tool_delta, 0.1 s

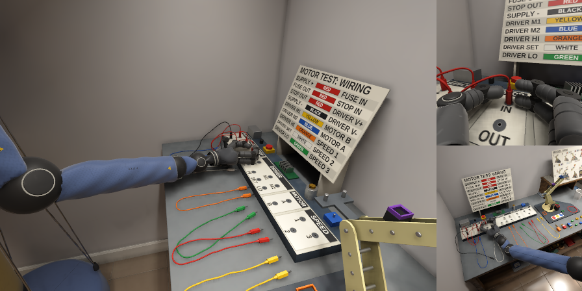R 151 475 868, 87 2 49, 49 3 -87, 18, tips 0 -21 158, 15 19 160, -15 21 160. Base. Camera 538, 0 47 88, 100 0 0

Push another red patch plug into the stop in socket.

R504501497500500500501t500500500i500500500m500500500 B500500500
